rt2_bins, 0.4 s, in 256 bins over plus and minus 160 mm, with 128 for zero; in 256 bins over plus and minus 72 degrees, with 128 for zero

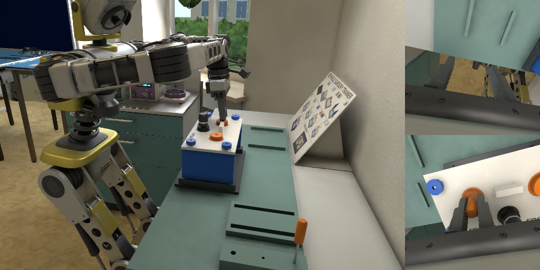R 421 71 182, 15 1 -99, 4 -100 0, 16. L 353 338 173, 0 0 -100, 4 -100 0, 60. Base. Camera 567 -849 496, -21 90 -39, 97 24 2

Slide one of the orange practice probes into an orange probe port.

0 128 128 128 128 128 128 185 128 128 128 128 128 128 117 128 128 128
